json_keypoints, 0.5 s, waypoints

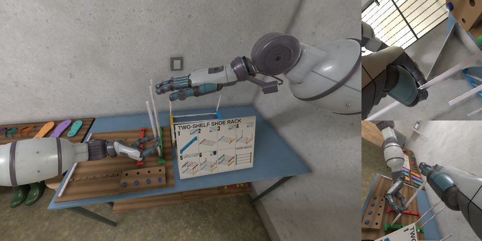R 506 -89 425, 11 28 -95, 32 90 30, 35, tips 73 128 92, 37 177 119, 6 190 126. L 563 71 205, 60 -80 2, 80 60 2, 7, tips 21 -45 152, 29 -72 154, 6 -73 154. Base. Head -7 43. Camera 173 -10 689, 72 -9 -69, -12 -99 0
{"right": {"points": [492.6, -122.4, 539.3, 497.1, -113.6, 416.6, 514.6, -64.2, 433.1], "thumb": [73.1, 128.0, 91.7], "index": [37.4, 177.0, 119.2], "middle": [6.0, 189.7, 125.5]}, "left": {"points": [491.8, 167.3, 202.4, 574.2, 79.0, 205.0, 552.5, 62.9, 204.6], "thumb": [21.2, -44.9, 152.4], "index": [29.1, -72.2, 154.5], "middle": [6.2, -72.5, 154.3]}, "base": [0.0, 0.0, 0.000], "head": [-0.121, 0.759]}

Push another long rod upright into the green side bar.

{"right": {"points": [491.6, -130.7, 540.6, 495.0, -122.5, 417.9, 512.3, -73.6, 433.6], "thumb": [72.1, 128.5, 91.8], "index": [37.6, 177.2, 119.6], "middle": [6.2, 188.9, 126.1]}, "left": {"points": [492.3, 168.0, 202.6, 571.9, 77.7, 204.6, 555.9, 65.8, 204.4], "thumb": [22.9, -60.1, 147.3], "index": [29.7, -62.3, 150.9], "middle": [6.0, -67.4, 151.9]}, "base": [-0.1, 0.1, 0.000]}
